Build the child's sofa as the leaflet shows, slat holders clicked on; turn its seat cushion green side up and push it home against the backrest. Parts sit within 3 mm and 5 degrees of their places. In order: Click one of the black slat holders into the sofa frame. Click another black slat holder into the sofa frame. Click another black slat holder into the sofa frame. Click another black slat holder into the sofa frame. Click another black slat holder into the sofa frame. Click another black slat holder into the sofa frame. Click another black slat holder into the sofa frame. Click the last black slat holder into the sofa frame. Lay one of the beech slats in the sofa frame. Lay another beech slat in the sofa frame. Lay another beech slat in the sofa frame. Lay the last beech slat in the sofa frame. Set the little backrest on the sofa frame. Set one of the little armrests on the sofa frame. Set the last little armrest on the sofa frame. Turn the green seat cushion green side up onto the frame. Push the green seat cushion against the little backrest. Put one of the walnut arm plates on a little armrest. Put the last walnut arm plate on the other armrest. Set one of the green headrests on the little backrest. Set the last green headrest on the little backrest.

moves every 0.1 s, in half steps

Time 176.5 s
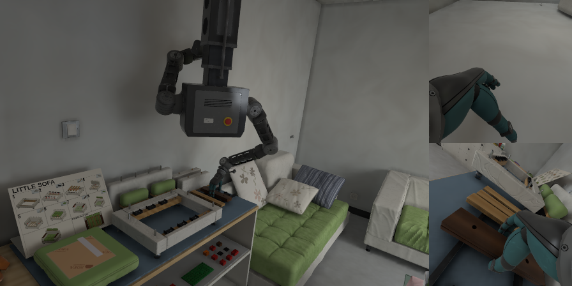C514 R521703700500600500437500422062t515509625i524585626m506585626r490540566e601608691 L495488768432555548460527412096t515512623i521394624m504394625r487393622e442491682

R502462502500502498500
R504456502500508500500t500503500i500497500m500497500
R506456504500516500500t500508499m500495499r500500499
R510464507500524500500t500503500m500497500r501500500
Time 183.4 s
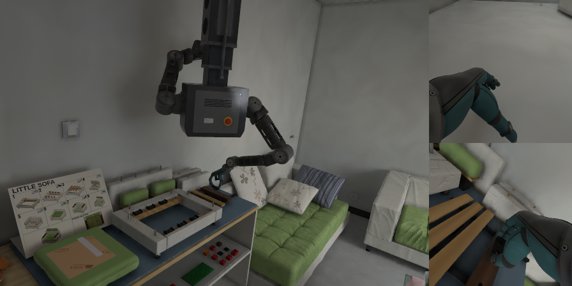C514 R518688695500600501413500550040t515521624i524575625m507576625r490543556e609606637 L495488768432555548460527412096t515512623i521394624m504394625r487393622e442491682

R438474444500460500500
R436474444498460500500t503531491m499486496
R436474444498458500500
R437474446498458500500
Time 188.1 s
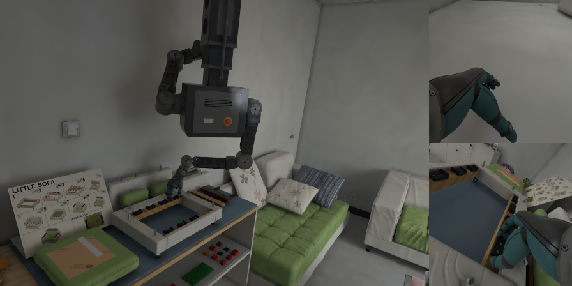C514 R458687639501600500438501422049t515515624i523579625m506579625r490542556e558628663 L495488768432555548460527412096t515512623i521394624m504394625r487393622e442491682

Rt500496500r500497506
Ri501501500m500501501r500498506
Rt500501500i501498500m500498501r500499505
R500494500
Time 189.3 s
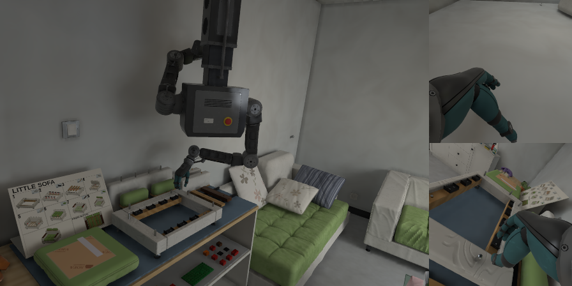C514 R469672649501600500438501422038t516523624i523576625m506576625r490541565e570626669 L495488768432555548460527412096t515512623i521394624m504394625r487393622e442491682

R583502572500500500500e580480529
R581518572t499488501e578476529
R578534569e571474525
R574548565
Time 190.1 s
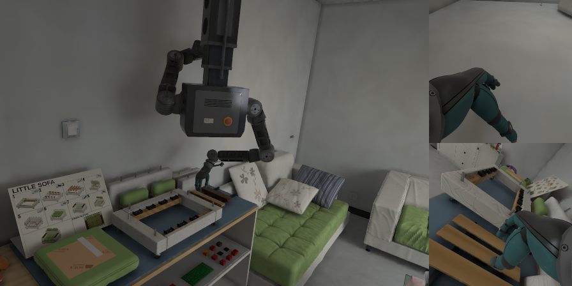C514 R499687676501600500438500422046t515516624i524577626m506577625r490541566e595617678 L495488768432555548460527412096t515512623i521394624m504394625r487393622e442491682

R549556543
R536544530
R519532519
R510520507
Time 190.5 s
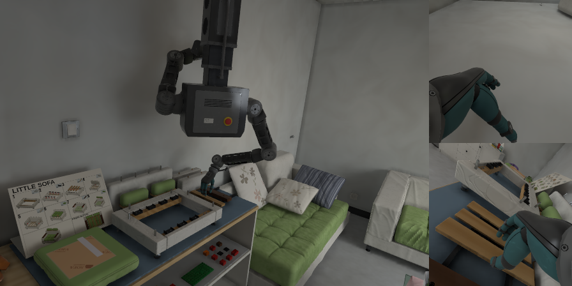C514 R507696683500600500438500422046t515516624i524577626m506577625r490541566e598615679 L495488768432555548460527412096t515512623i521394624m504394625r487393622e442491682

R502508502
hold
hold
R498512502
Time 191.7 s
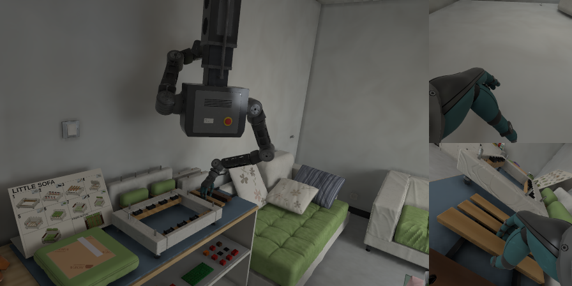C514 R507703684500600500438500422041t515519624i524574625m506575625r490541566e595617679 L495488768432555548460527412096t515512623i521394624m504394625r487393622e442491682

Rm500495500
Rt500504500i500495500m500495500
Rt500499500i499500500m500499500
Rt501515497i499493499m500493498r500500498
Rt503531490i498486496m500487494r500500497
Rt505541484i498480494m499481492
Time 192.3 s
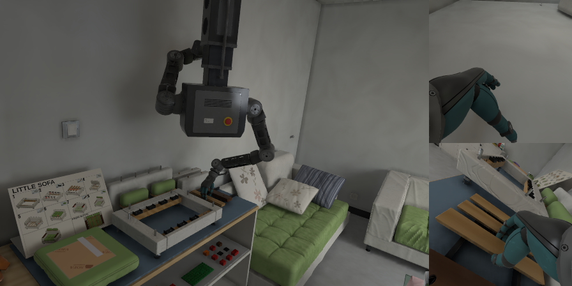C514 R507703684500600500438500422033t515523624i524571625m506571625r490541565e595617679 L495488768432555548460527412096t515512623i521394624m504394625r487393622e442491682

Rt504538485r500500497
Rt504538485i497479494m499480493r500500497
Rt504536486i497480494m500481493
Rt503533488i498481495m500483494r500500497
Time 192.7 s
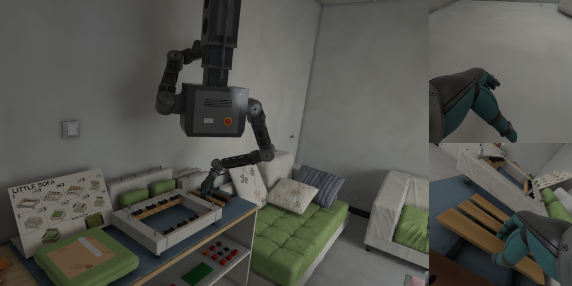C514 R507703684500600500438500422032t515523624i523570625m507570625r490541561e595617679 L495488768432555548460527412096t515512623i521394624m504394625r487393622e442491682

Rt503530490i499484496m499485495
Rt502526492i499486496m499487495r500501497
R500496500t502522494i498488497m499489496r500501497
R500490500t502520495i498489497m500490497
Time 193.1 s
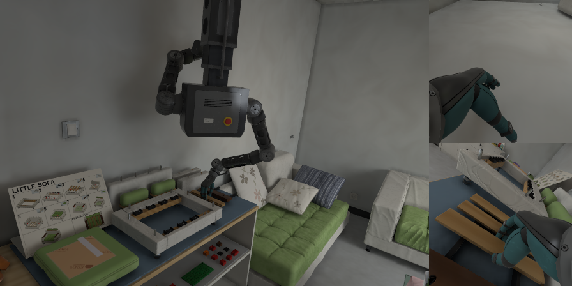C514 R507703684500600500438500422032t515523624i524570625m506570625r490542558e595616679 L495488768432555548460527412096t515512623i521394624m504394625r487393622e442491682

R504480504t502520495r500501498
R511470513t502519495i499490497m500491497
R520464525t502521495i499489498m499490497r500501499
R530462538t502525493i499488497m499489496
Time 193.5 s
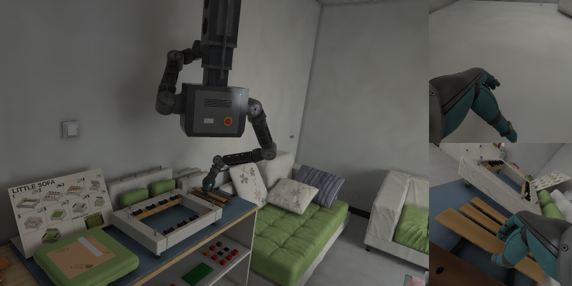C514 R509698686500600500438500422033t515522624i524570625m506570625r490543556e598614680 L495488768432555548460527412096t515512623i521394624m504394625r487393622e442491682

R541470551t503528491i498486496m499487495
R550480563
R555490570t503527492m500487496
R557496572t503528492
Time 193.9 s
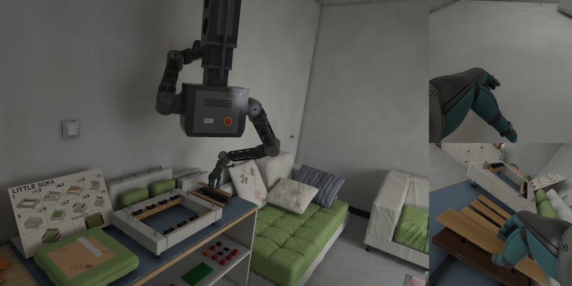C514 R519693700500600500438500422032t515523624i523570625m506570625r490543556e604609684 L495488768432555548460527412096t515512623i521394624m504394625r487393622e442491682

R557502570
R557508570
R552514566t503526492i499487497m499488496
R544524557t502525493
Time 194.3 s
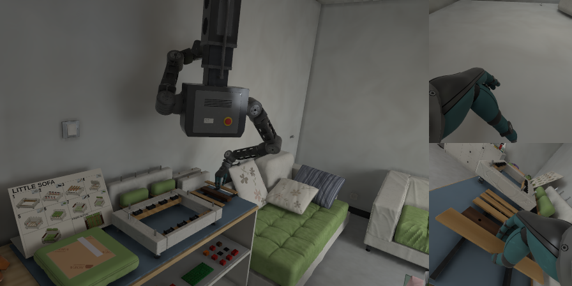C514 R530695713500600500438500422032t515523624i524570625m506570625r490543556e606606688 L495488768432555548460527412096t515512623i521394624m504394625r487393622e442491682

R533532542
R522540530t502523493i499488497m500489496
R513540515t502523494
R506534506t502522494i499489497m500490496
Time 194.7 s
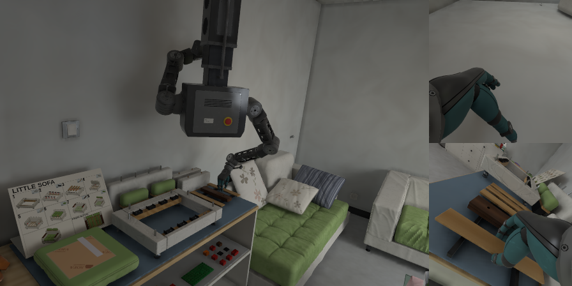C514 R535702719500600500438500422033t515523624i524570625m506570625r490543556e603607690 L495488768432555548460527412096t515512623i521394624m504394625r487393622e442491682

R500524502
R500514500
R500508500t502524493i498488497m500489496
hold
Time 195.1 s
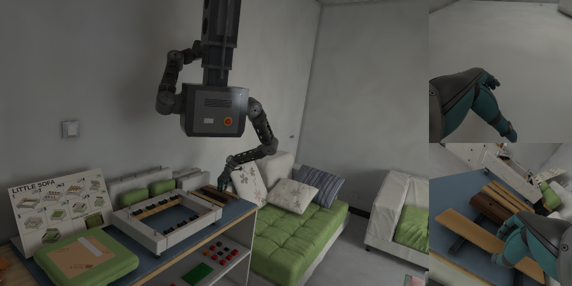C514 R535705719500600500438500422033t515523624i524570625m506570625r490543556e601609690 L495488768432555548460527412096t515512623i521394624m504394625r487393622e442491682

Rt503526492i498487496m499488496
Ri498486496m499487496
Rt503527492
Rt502521495i499490498m500490497
Rt501507499i500496499m500497499
R500500500t500499500i500501500m500501500
Rt500497500i500503500m500503500
R500500500t500496500i500504500m500504500
hold
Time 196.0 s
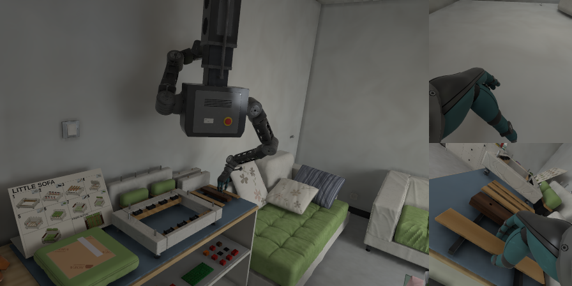C514 R535705719500600500438500422039t515520624i524573625m506573625r490543556e601609690 L495488768432555548460527412096t515512623i521394624m504394625r487393622e442491682

Rr500500501
Rr500499505
Rr500497506
Rt500501500i500501500r500497507
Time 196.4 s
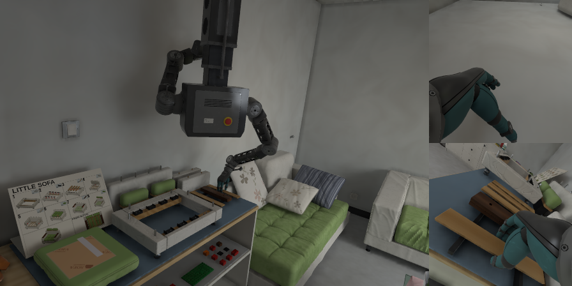C514 R535705719500600500438500422042t515518624i524575625m506575625r490541560e601609690 L495488768432555548460527412096t515512623i521394624m504394625r487393622e442491682

R500490500r500499505
R500470500r500500504
R500456500
R502450500
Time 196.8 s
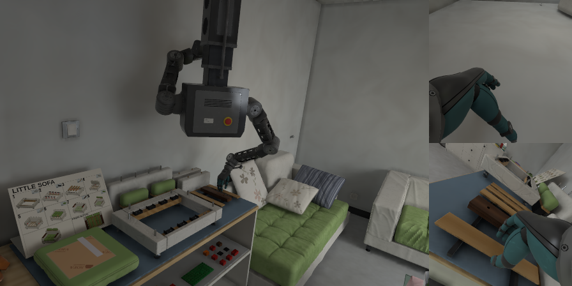C514 R535700719500600500438500422042t515518624i524575625m506575625r490540565e604607690 L495488768432555548460527412096t515512623i521394624m504394625r487393622e442491682

R500462500
R500480500
hold
hold
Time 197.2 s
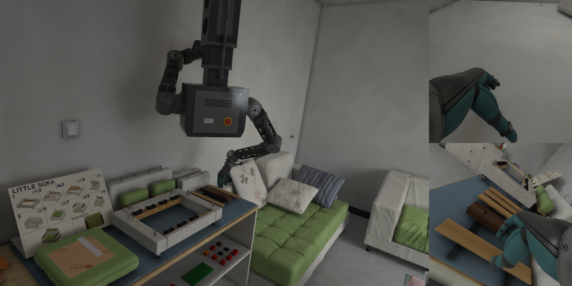C514 R535695719500600500438500422042t515519624i524575625m506575625r490540566e606605690 L495488768432555548460527412096t515512623i521394624m504394625r487393622e442491682

hold
Rt500499500i499501500
Rt500493501i498509502m499492497
Rt500482501i495520501m499478480
Rt500474499i493526499m499470461
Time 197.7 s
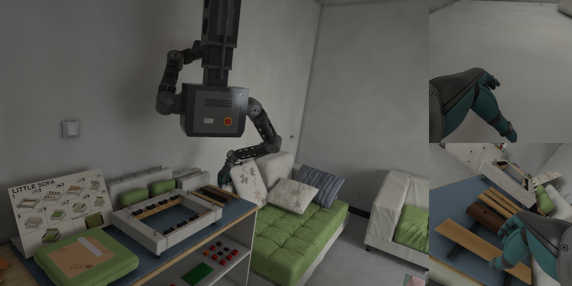C514 R535695719500600500438500422052t515508626i521589627m506559614r490540566e606605690 L495488768432555548460527412096t515512623i521394624m504394625r487393622e442491682

Rt500476498i494521497m500478455
Rm500492472
Ri498504499m501498489
Rm501500495
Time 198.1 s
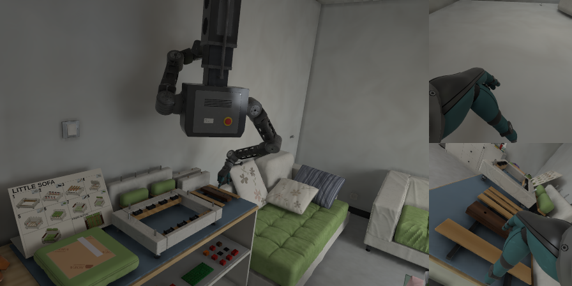C514 R535695719500600500438500422071t514488623i516605624m506544578r490540566e606605690 L495488768432555548460527412096t515512623i521394624m504394625r487393622e442491682

hold
R496498496t500516501i499489501m500500497
R489494487i500482502
R476492468t501514501i500484501
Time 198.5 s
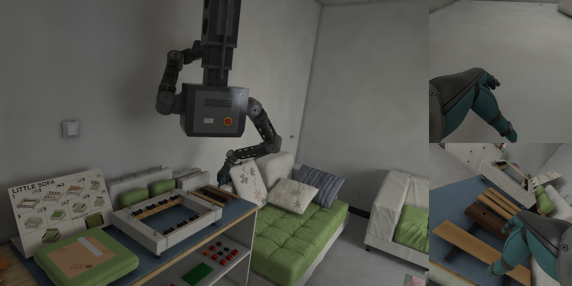C514 R533694717500600500438500422051t515502624i515592625m506544574r490540566e606605690 L495488768432555548460527412096t515512623i521394624m504394625r487393622e442491682

R459490447t500511500i500487500
R443492426t500513500i500488500
R432494415t500508500i500495500
R426496409t501520498i501482498m500500498r500500498
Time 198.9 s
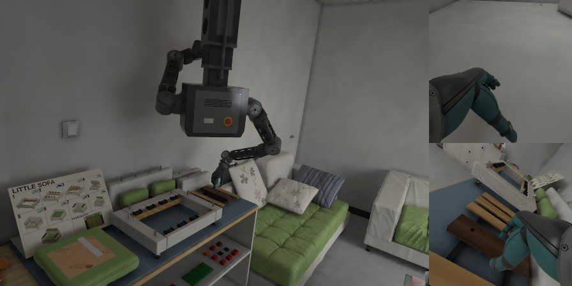C514 R522693702500600500438500422033t515514624i515580625m506544574r490540566e605607686 L495488768432555548460527412096t515512623i521394624m504394625r487393622e442491682

R424500405t500502500i500497500m501500500r500500501
R424504405i500497500r500500501
R426508405t499494501i499506501m500500501
R430512415t500498500
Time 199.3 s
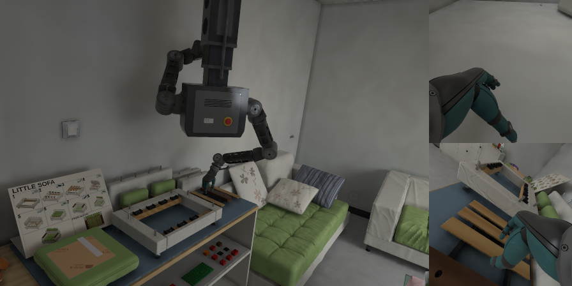C514 R507694683500600500438500422029t515516625i515576625m506544574r490540566e599613681 L495488768432555548460527412096t515512623i521394624m504394625r487393622e442491682

R441518426
R457520447
R474518466
R489514485
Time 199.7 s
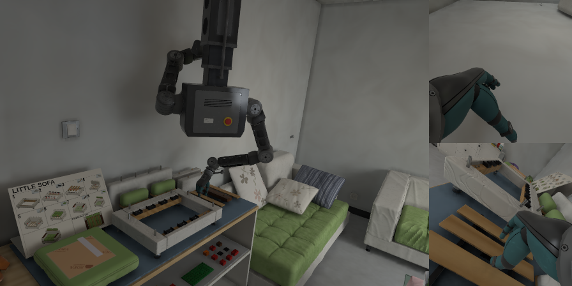C514 R499698673500600500438500422029t515517624i515577625m506544574r490540566e593618676 L495488768432555548460527412096t515512623i521394624m504394625r487393622e442491682

hold
hold
hold
R500516502
R500530502
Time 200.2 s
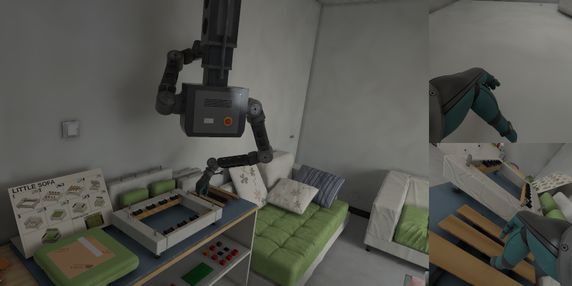C514 R499699673500600500438500422029t515517624i515577625m506544574r490540566e592619676 L495488768432555548460527412096t515512623i521394624m504394625r487393622e442491682

R498534500
R500528500
R502520500
Rt498511500i500495500
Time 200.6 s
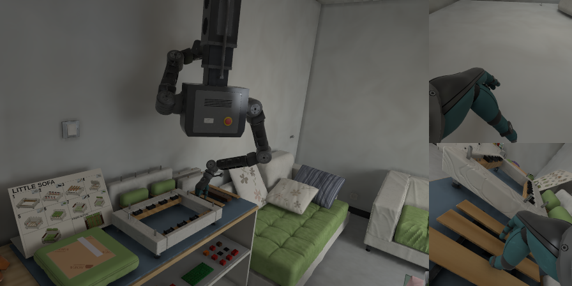C514 R498703674500600501438501422030t517516624i515577625m506544574r490540566e590620676 L495488768432555548460527412096t515512623i521394624m504394625r487393622e442491682

hold
Ri500495500
Rt498504500i500494500
Rt498504500
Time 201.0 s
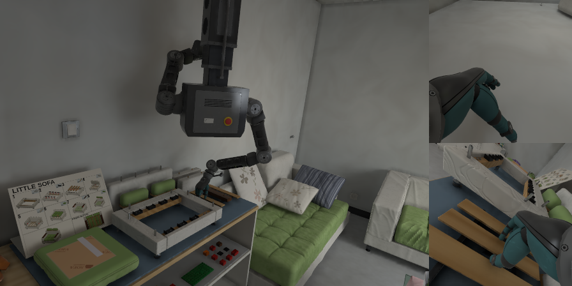C514 R498703674501600502438502422024t517519624i515573626m506544574r490540566e590620676 L495488768432555548460527412096t515512623i521394624m504394625r487393622e442491682

Ri500495500
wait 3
Rt498502500
Rt498506499i501493498r500500499
Rt499513498i502486497m500500497r500500497
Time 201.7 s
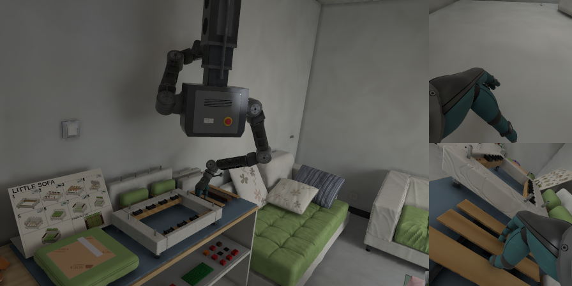C514 R498703674501600501438502422023t517518624i515567625m506544574r490540566e590620676 L495488768432555548460527412096t515512623i521394624m504394625r487393622e442491682

Rt500521496i503480494
Rt499521496i502484495m500500497r500500497
Rt499521496m500500497r500500497
Ri500498499m500500497r500500497
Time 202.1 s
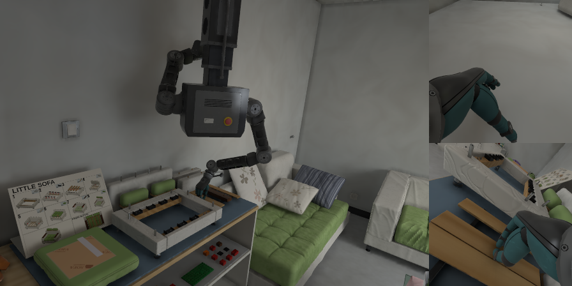C514 R499703674501600501438502422000t517533621i518549620m506544570r490540562e590620676 L495488768432555548460527412096t515512623i521394624m504394625r487393622e442491682

Rt498494503i497518505m500499503r500500504
Rt498490504i497519506m500500505
Rt498488505
Rt497488504
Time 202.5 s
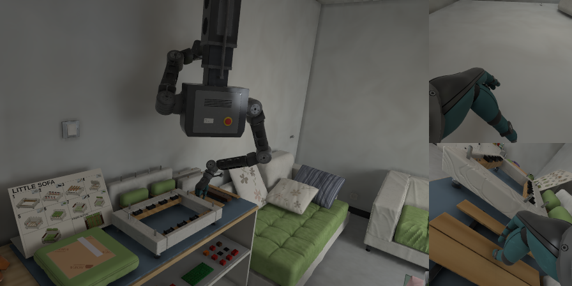C514 R498703673500600500438501422009t517531623i515567625m506544574r490540566e590620676 L495488768432555548460527412096t515512623i521394624m504394625r487393622e442491682

Rt497489503
Rt496484502i500504500
Rt496476501i500510500
Rt496474500
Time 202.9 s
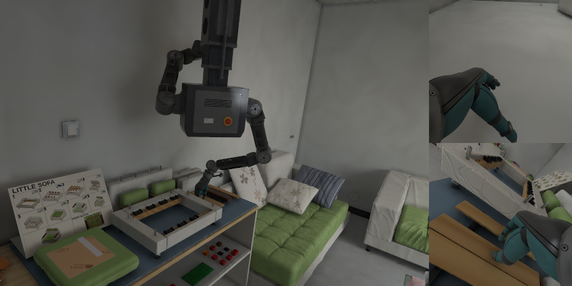C514 R497703673500600500438500422017t516527624i515573626m506544574r490540566e590620676 L495488768432555548460527412096t515512623i521394624m504394625r487393622e442491682

Rt496473500
Rt496473500
Rt497474500
Rt497475499
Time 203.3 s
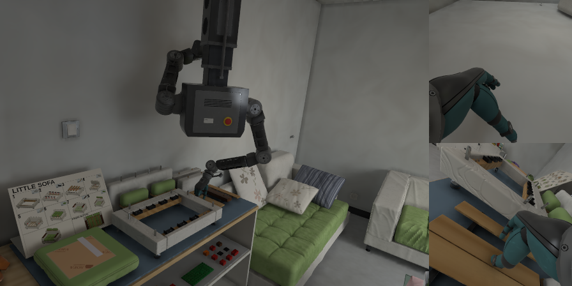C514 R497703672500600500438500422026t515520624i515576626m506544574r490540566e589620675 L495488768432555548460527412096t515512623i521394624m504394625r487393622e442491682

Rt497476499i500501500
R511516509i500502500
R510498507i500501500
R498464500t501506501e512494497
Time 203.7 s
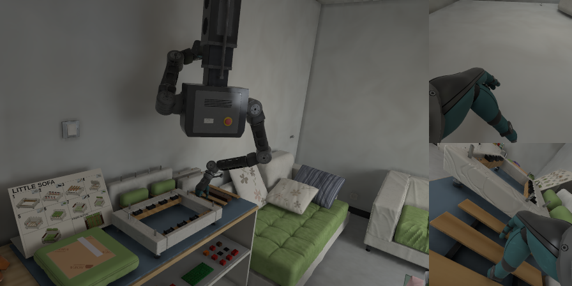C514 R499703673500600500438500422049t512497623i515578626m506544574r490540566e590620676 L495488768432555548460527412096t515512623i521394624m504394625r487393622e442491682

R500450500t502516501
R500452498t502518501
R500470502
R500488502t501506500
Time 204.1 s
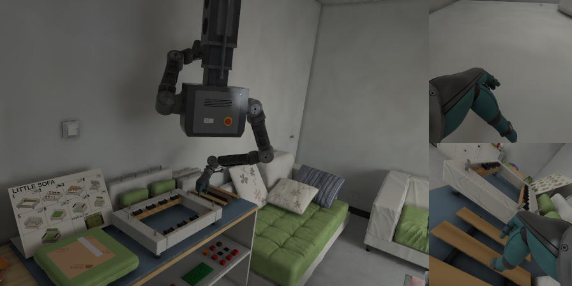C514 R499695673500600500438500422032t514514624i515578626m506544574r490540566e593618676 L495488768432555548460527412096t515512623i521394624m504394625r487393622e442491682

hold
hold
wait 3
Rt500497501i501504501m500500505
Rt500489502i503513502m499505523
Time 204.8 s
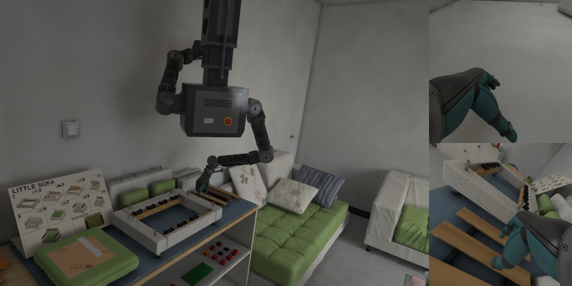C514 R499695673500600500438500422033t515514625i515580626m506543577r490540566e593618676 L495488768432555548460527412096t515512623i521394624m504394625r487393622e442491682

Rt500479500i505519500m498528544
Rt500476498i506523497m499552544
Rt500482497i506516497m500552528
Rm503538508
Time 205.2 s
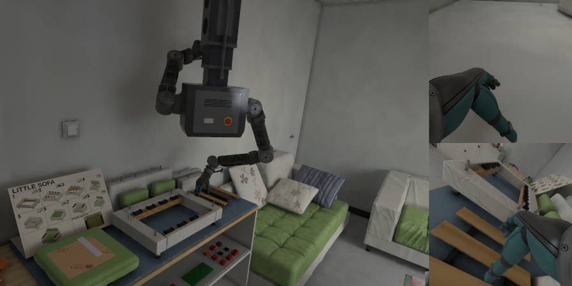C514 R499695673500600500438500422095t515489623i522605624m505594626r490540566e593618676 L495488768432555548460527412096t515512623i521394624m504394625r487393622e442491682

Rm502519500
hold
R502502500t500505501i500492501m500493500
R509516509t500511501i500485501m500487500
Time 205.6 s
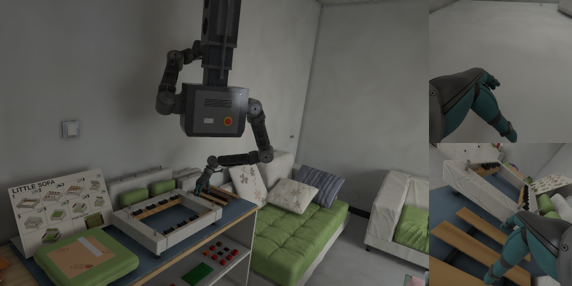C514 R499695673500600500438500422096t515490624i523601625m506601625r490540566e593618676 L495488768432555548460527412096t515512623i521394624m504394625r487393622e442491682

R517528515t500515501i500486500m500487500
R515524515t500513500i500489500m500488500
Rt500512500i500488500m500488500
Rt500513500i500487500m500488500
